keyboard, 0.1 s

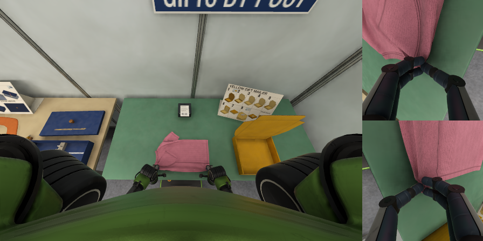R 202 964 98, 0 88 47, 1 -47 88, 0, tips 0 -6 142, 12 7 144, -12 7 144. L -181 965 103, 0 88 47, -1 47 -88, 0, tips 0 5 142, 12 -5 144, -12 -5 144. Base. Head 0 62. Camera 993, 0 88 47, 100 0 0

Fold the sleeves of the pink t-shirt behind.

-
